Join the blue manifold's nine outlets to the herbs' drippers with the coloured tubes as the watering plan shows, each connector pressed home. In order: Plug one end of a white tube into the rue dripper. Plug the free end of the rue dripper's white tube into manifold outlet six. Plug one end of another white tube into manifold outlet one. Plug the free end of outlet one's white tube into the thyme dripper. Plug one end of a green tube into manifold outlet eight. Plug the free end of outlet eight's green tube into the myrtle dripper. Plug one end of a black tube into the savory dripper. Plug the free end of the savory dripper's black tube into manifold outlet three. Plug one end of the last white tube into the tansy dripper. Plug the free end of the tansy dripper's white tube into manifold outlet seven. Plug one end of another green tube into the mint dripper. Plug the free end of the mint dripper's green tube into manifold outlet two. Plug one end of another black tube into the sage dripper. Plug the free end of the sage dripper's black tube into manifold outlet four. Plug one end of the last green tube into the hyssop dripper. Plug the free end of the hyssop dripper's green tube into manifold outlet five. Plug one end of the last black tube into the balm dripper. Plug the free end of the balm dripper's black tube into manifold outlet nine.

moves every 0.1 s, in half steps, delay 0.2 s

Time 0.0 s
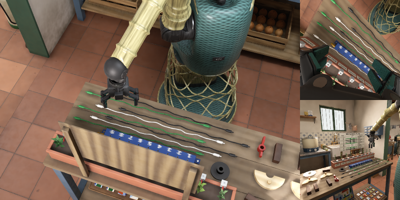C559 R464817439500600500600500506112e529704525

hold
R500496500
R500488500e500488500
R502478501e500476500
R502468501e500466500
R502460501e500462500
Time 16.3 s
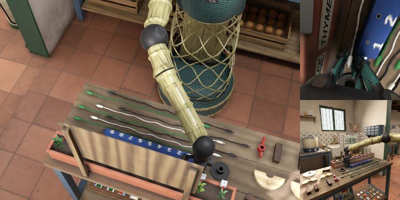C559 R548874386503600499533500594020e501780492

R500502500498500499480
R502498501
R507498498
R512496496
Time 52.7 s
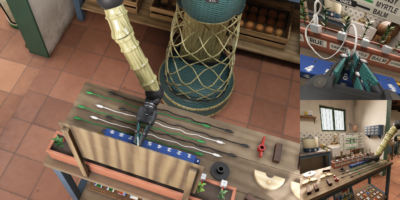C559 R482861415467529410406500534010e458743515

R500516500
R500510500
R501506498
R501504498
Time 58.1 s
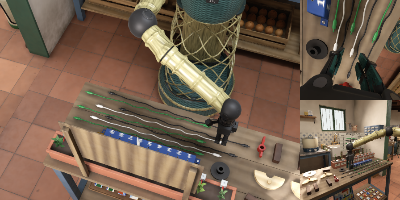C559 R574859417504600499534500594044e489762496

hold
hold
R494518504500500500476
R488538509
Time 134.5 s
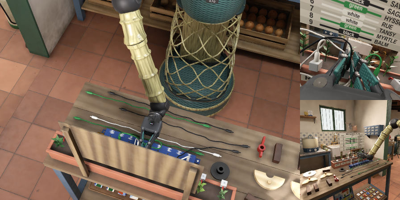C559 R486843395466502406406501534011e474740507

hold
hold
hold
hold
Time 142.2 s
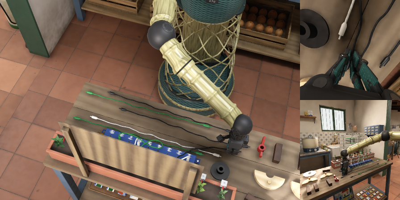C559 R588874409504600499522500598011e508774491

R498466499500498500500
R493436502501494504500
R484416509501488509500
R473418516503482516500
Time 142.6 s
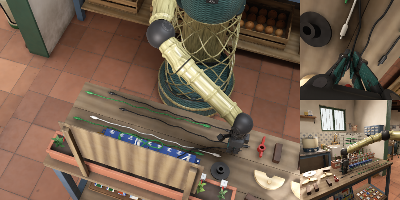C559 R587867409502600499519500598011e507769491

R458434521503476520500
R450454526503472522500
R447470529503470522500
R447482529503468522500
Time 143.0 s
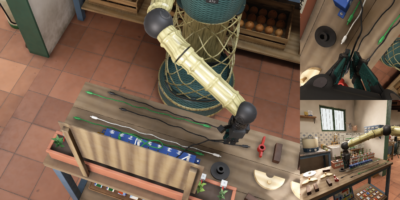C559 R578852413489599499502501600011e503756494

R447488528501468522500
R447492528499468521500
R450496526497468520500
R452496527495470519500
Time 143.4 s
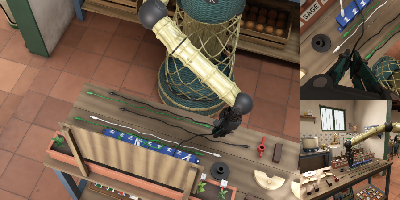C559 R567849419475597494478500597011e498747497

R452496525493470519500e470470517
R452496525493468519500
R453496523491468518500
R455494524487470517500
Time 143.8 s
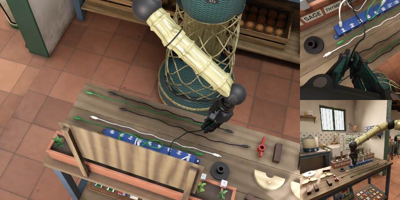C559 R556849425464592482455500589011e492740501

R457494525486472516500
R458496523484472515500
R458496521482474515500
R458496521479474516500
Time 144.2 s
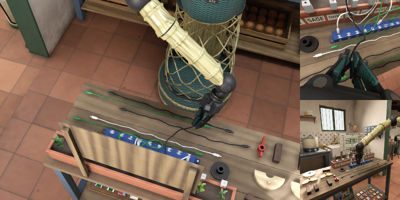C559 R547848429460585466438502578011e487734505

R458496521477476517500
R459494519475478516500
R460496517473480516500
R461498509473482516500
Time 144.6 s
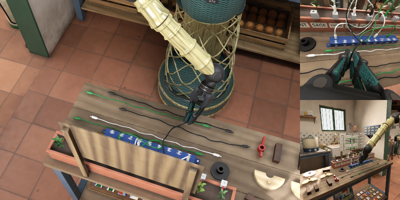C559 R537847434459570442422506562011e481726511

R464502500472484518500
R468506488470484517500
R474508478470486517500
R479508471470488519500
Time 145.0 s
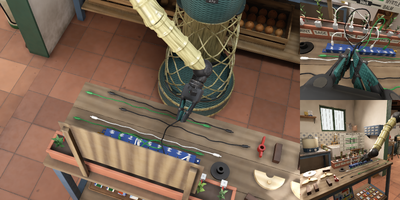C559 R528847434461551423413508549011e479726511

R484510469470488519500
R486512467470490519500
R487510465469490521500
R484512456471492521500e539544470
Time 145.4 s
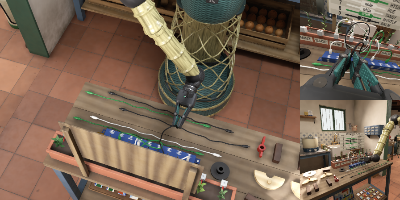C559 R524849427463527411408506540011e482734506

R479518441474494518500e536548471
R476520432483496513500e523548477
R476524432492498505500e507540486
R479522446e503528491
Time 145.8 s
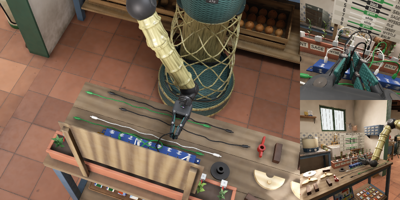C559 R520852415466505406406500534011e489744500

R485518465e500522494
R493512478
R496508488
R498502495
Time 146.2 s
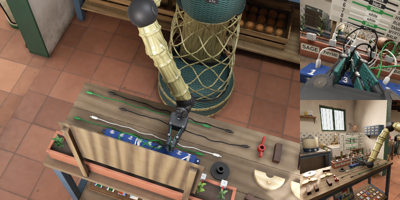C559 R516857406466504406406500534011e490750498

hold
hold
hold
R496504499
R494508500
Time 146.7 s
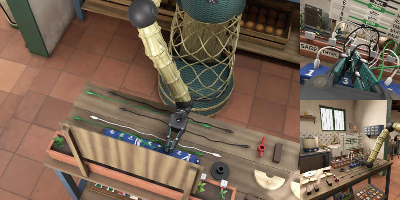C559 R516857405466504406406500534011e489750498

R495512502
R497512501
R500514500
R500516500
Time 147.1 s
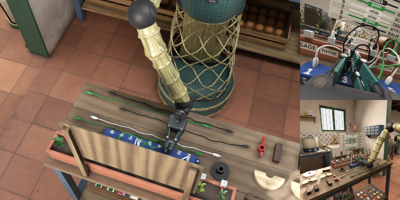C559 R515859405466504406406500534011e489752498

R500510500
hold
hold
R500510500
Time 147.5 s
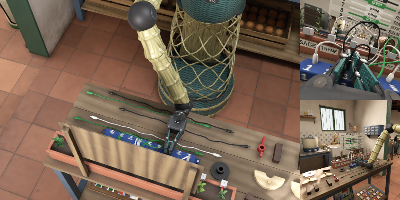C559 R515861405466504406406500534011e489754498

R500518500
R500522500
R500524500
hold
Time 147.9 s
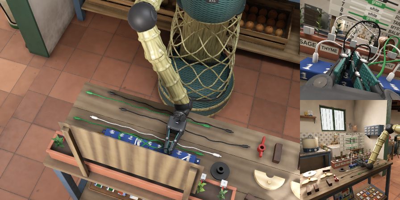C559 R515862406466502406406500534011e489755497

R500512500
R501508498
R501502498
Re502494501
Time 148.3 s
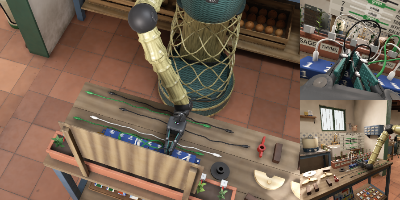C559 R515863406466502406406500534011e489756497

hold
hold
R500500500500500500500
hold
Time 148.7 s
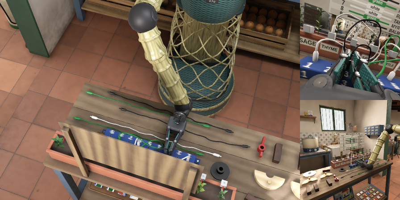C559 R515863405466503406406500534011e490755497

hold
hold
R500500500500500500533
hold
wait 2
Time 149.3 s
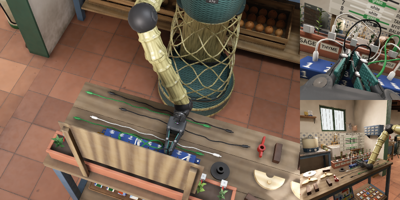C559 R515863405466503406406500534017e489755497

hold
hold
R505498508
R512498530
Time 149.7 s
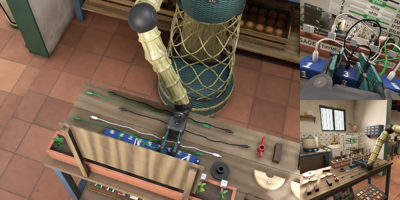C559 R515863405466503406406500534044e489755497

R521492554502498501500
R529482577506496502500e501460509
R533470584513492505500e501440515
R531458577520484509500e499414525
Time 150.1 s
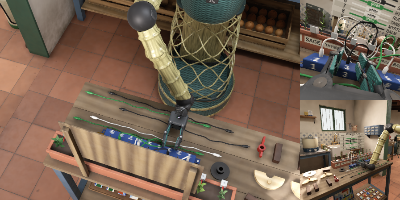C559 R519861417468505406405499532044e489751498

R525446567525480513500
R518438562527478514500
R505438557529478513500
R478450549529478513500e477388568
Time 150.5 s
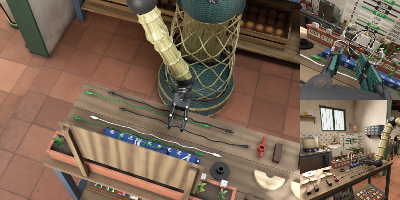C559 R524852431478518404403488520044e489736503

R452464544529478515500e468402571
R430480534529478515500e454420573
R418492527529478513500e448434572
R415496524529478513500e448444572
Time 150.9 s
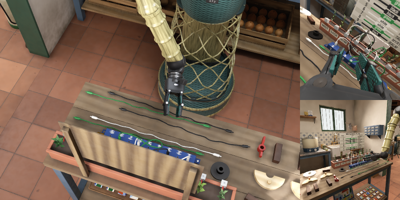C559 R516842442492539408404474497044e481708521

R416496525529478513500e453450570
R416496525529478513500e458456568
R417496523529478513500
R415496522529478513500
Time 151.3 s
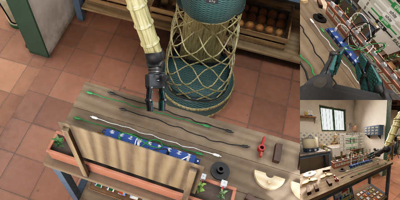C559 R497842448503557418409468474044e470698536

R415496524529478513500
R416496525529480515500
R419496524529480515500
R419496524529478513500
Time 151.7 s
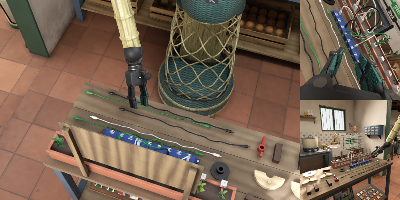C559 R478841453509574433418467453044e459693550

R415494522529478513500
R415496524529478515500
R417496523529478515500e470510525
R420496522529480515500e469514521
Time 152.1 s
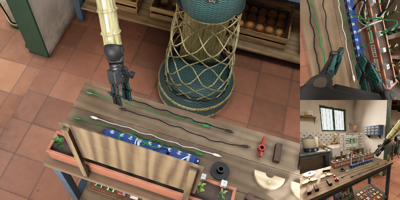C559 R459840459510588453432472433044e449694559

R416498520529480515500e475516510
R413502517529478515500
R421514505529478513500
R438534484529478513500
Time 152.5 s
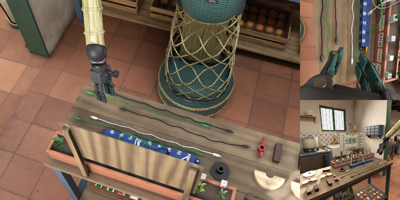C559 R440840464507596474447482417044e443698563

R457554465527480514500
R475566459525482513500e526558405
R488562464519484511500e524556417
R496546477510490508500e518540445
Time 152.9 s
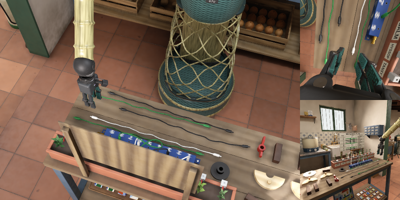C559 R429850458500600496462496408044e444709547

R500530489505496504500e512524468
R502518494e504514484
R503510497e503506492
Re501502496
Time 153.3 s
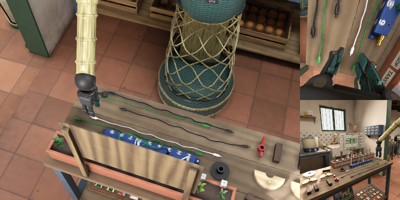C559 R428858455497600502466501406044e446716539

R503500499
hold
hold
hold
hold
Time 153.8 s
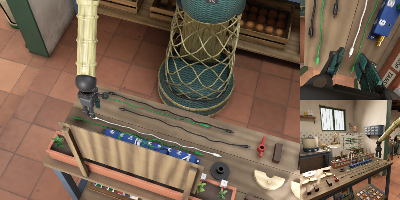C559 R428859455497600501466500406044e447716539

R502498501
R502496501
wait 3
R510516497500500500476
R517534494
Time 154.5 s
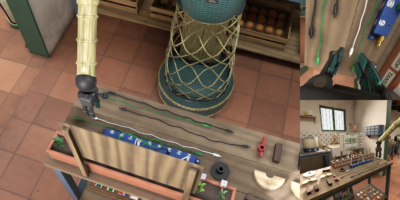C559 R428859455497600501466500406044e447716539

R522544491
R521546490e507528475
R515540495e503526480
R507532498e501520485
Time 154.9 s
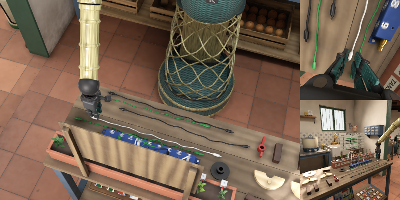C559 R431865454497600502466500406020e448719535

R503524499e500516489
R502520501e498514493
Re499506497
hold
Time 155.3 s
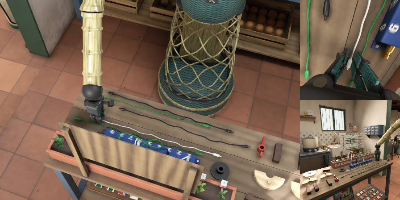C559 R433873453497600502466500406020e449725531

hold
R500504500
R500506500
hold
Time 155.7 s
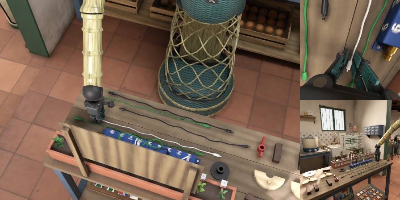C559 R433874453497600501466500406020e449725531

hold
R500506500499500502490
R500506500501500503490
R501506498501500503484
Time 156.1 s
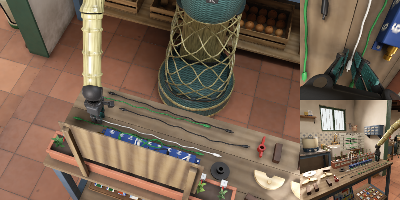C559 R433874453497600501466500406016e448725531

hold
hold
R500506500500500500500
R500492500
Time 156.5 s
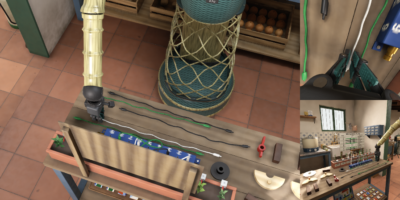C559 R433874453496600502466500406010e449725530

R500468500
R501444503494508500500e495460530
R502432505484518496500
R501438509479526492500
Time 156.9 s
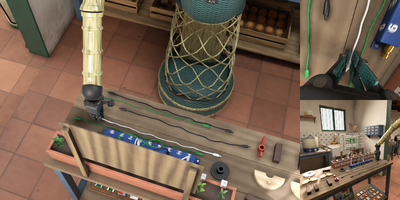C559 R433868453497600500464499407010e449720534

R496450511477528492500
R495458513477528494500
R496460518476528496500
R494460521474528495500
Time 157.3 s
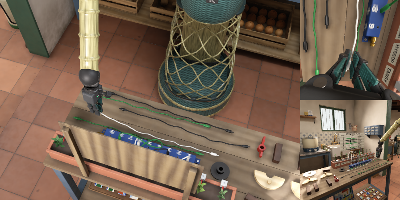C559 R432856455500599483445486417010e446709545

R494460523474526495500
R492462523474526495500
R492464523474526495500
R491464524472524496500
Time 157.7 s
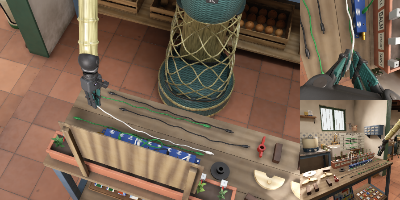C559 R430848460498593464429473435010e446700555

R492464527470522495500
R491466531470522495500
R488468532470522493500
R487472529470522493500e481488551
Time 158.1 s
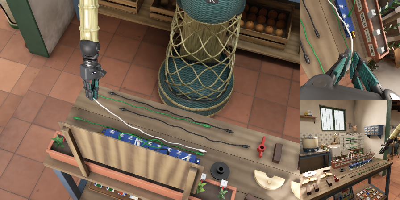C559 R428840466493583445418464456010e445693566

R483474530470520493500e474498552
R480478514469518493500
R479484488467518492500
R478492468467518492500
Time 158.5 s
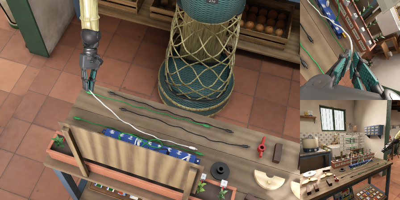C559 R424834471487569428411461478010e439693578

R479496458467516490500
R484496456467516490500e445564505
R484496456466516489500e446568502
R486496457466514489500e445576505
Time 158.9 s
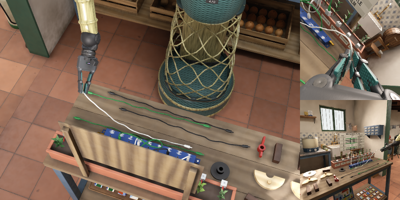C559 R420833463481551416406465500011e428704581

R486498457466512488500e445580510
R484498458464512487500
R485496458464512487500
R485496458467512486500
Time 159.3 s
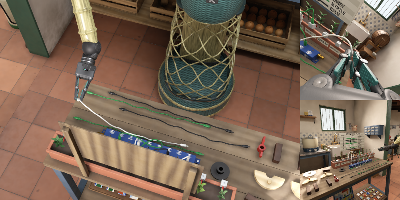C559 R416832454475530408405476518011e416721581

R486496457468512484500e472576483
R483498449469512485500e484568469
R477500434473510486500e496558452
R474504425480506491500e507546439
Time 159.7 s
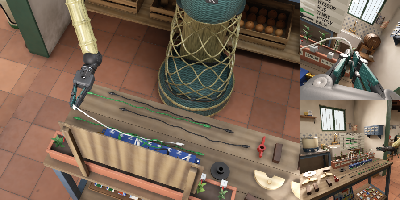C559 R412832444468511406405493531011e410737578

R476510425e517530436
R482514438
R489514460
R496512477
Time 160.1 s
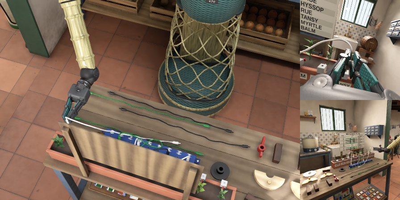C559 R406834429466504406406500534011e413745565

R498510489
R501502492
hold
hold
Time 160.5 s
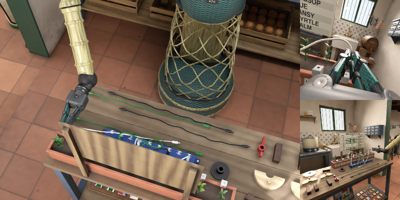C559 R405836425466504406406500534011e414747562

hold
hold
hold
hold
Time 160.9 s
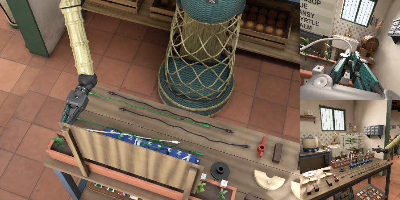C559 R405836425466504406406500534011e414746562

hold
hold
hold
R494506500
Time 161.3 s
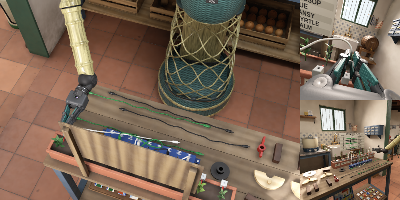C559 R405836425466504406406500534011e414746562

R487514500
R492516499
R498512499
R502512501
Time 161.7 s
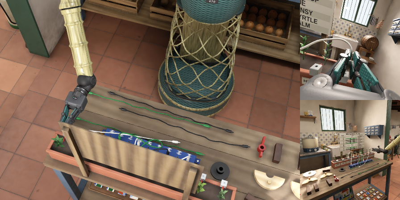C559 R403839425466504406406500534011e414748561

R504514501
R502510501
hold
hold
